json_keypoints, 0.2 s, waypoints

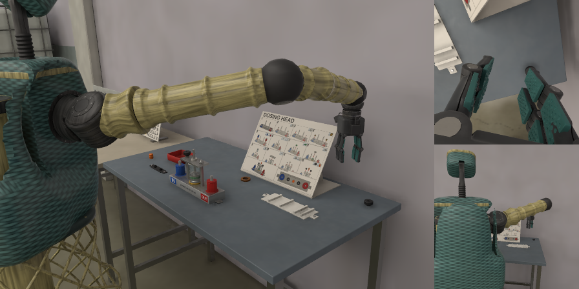R 702 -812 191, -1 1 -100, 52 -85 -2, 46. Base. Camera -678 -1042 668, 83 47 -30, 48 -88 -4
{"arm": {"points": [703.1, -814.0, 310.5, 684.6, -784.1, 191.1, 719.5, -840.6, 190.0]}, "base": [0.0, 0.0, 0.000]}

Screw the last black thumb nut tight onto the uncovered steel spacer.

{"arm": {"points": [714.9, -873.2, 229.0, 694.1, -846.1, 109.2, 734.2, -899.0, 108.7]}}
